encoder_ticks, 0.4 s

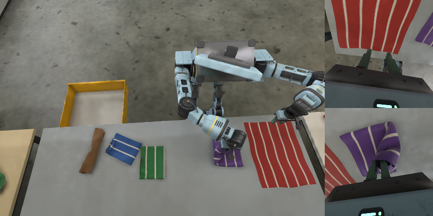R joints 136 4 -97 64 104 -90 61, 592 4 894, 0 0 -100, -4 -100 0, 11. L joints 143 65 -88 115 107 -101 53, 446 313 952, -1 -5 -100, 0 -100 5, 42. Torso joints 294. Base. Camera 863 -330 2000, -45 -5 -89, -1 100 -5
3598,2091,946,2771,3227,1023,2747,11,3671,2785,1042,3358,3269,896,2648,42,294,0,0,2048

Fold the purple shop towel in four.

3553,1996,923,2672,3211,1060,2741,5,3668,2786,1041,3359,3267,898,2648,42,296,0,0,2048
